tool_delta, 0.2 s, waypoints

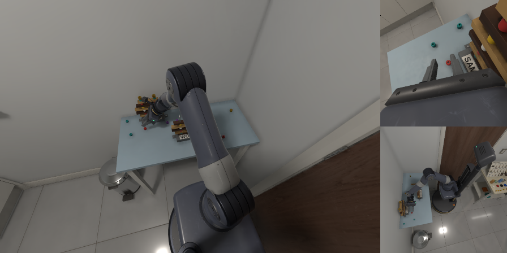R -275 640 522, -70 71 -6, -8 0 100, 34. Base. Head -14 53. Camera 719, 0 79 61, 100 0 0

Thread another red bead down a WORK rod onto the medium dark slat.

R491506524498501500500 B500500500
